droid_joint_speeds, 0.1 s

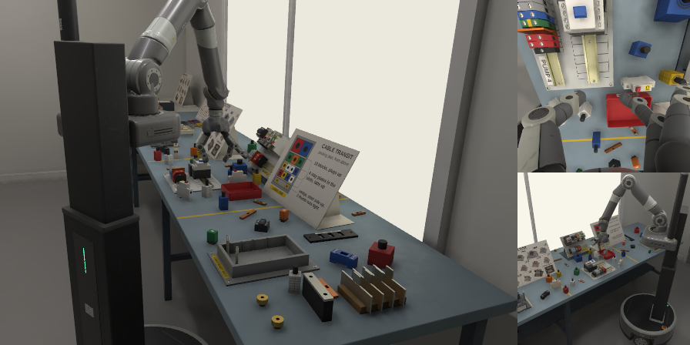R joints -11 40 3 118 -13 25 49, 513 107 134, 1 0 -100, 81 -59 1, 59, tips 0 -44 176, 30 121 160, 0 38 177, -30 121 160. Torso joints 922. Base. Camera -770 -1126 608, 75 59 -29, 62 -78 3

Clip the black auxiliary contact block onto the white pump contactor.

[0.51, -0.15, -0.05, 0.41, 0.12, -0.34, -0.21, 0.57, 0.000, 0.000, 0.000, 0.000, 0.000, 0.000, 0.000, 0.000, 0.000, 0.000, 0.000, 0.000, 0.000, 0.000, 0.000, 0.00]
